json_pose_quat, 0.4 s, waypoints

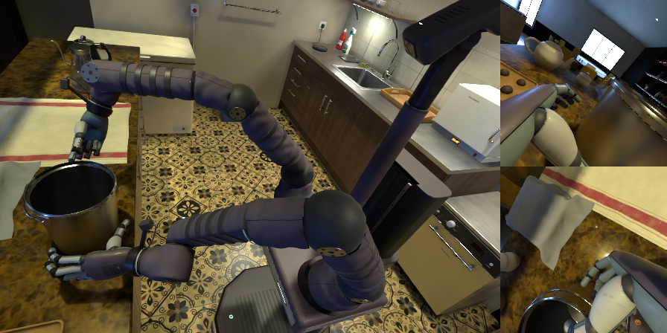R 743 -242 1160, 28 85 -44, 32 -51 -80, 38, tips 15 4 139, 15 79 140, 6 35 80, -9 32 70, -22 32 63. L 691 -59 1070, 41 -85 -34, -90 -43 -1, 114, tips 15 43 126, 21 -121 132, 4 -126 129, -13 -124 126, -30 -124 109. Camera 525 395 1690, -33 -70 -64, -94 28 18
{"right": {"position": [0.743, -0.242, 1.160], "rotation": [0.488, -0.846, -0.069, -0.204], "gripper": 0.038, "thumb": [0.015, 0.004, 0.139], "index": [0.015, 0.079, 0.140], "middle": [0.006, 0.035, 0.080], "ring": [-0.009, 0.032, 0.070], "little": [-0.022, 0.032, 0.063]}, "left": {"position": [0.691, -0.059, 1.070], "rotation": [0.303, 0.689, -0.441, 0.489], "gripper": 0.114, "thumb": [0.015, 0.043, 0.126], "index": [0.021, -0.121, 0.132], "middle": [0.004, -0.126, 0.129], "ring": [-0.013, -0.124, 0.126], "little": [-0.030, -0.124, 0.109]}}

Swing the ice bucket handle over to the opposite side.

{"right": {"position": [0.737, -0.300, 1.174], "rotation": [0.468, -0.846, -0.077, -0.244], "gripper": 0.048, "thumb": [0.015, -0.003, 0.140], "index": [0.015, 0.088, 0.140]}, "left": {"position": [0.668, -0.011, 1.086], "rotation": [0.282, 0.700, -0.462, 0.466], "thumb": [0.015, 0.048, 0.121], "index": [0.021, -0.133, 0.124], "middle": [0.004, -0.133, 0.124], "ring": [-0.013, -0.134, 0.118], "little": [-0.031, -0.133, 0.100]}}
